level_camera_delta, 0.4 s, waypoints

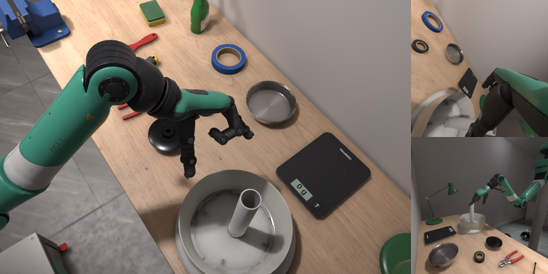R 45 574 290, 31 85 -43, 82 0 58, 85, tips 21 -13 152, 21 130 153, 8 55 95. Camera 837, 3 87 49, 100 -3 0

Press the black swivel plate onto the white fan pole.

R423583604517500512500t500500500i500500500m501500499
